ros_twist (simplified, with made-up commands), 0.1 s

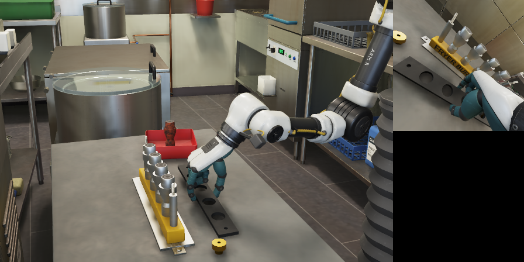R 485 -338 22, -2 -7 -100, 94 -33 0, 24, tips 15 20 124, 15 74 125, 6 43 66, -10 40 58, -21 40 53. Base. Camera 1088 447 538, -56 -76 -34, -81 59 0

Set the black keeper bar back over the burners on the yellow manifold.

twist: {linear: {x: 0.001, y: 0.000, z: 0.060}, angular: {x: 0.00, y: 0.00, z: 0.00}}
gripper: {position: 0.010}
thumb: {thumb_x: 0.000, thumb_y: 0.000, thumb_z: 0.000}
index: {index_x: 0.000, index_y: 0.000, index_z: 0.000}
middle: {middle_x: 0.000, middle_y: 0.000, middle_z: 0.000}
ring: {ring_x: 0.000, ring_y: 0.000, ring_z: 0.000}
little: {little_x: 0.000, little_y: 0.000, little_z: 0.000}
cmd_vel: {linear: {x: 0.000, y: 0.000}, angular: {z: 0.00}}
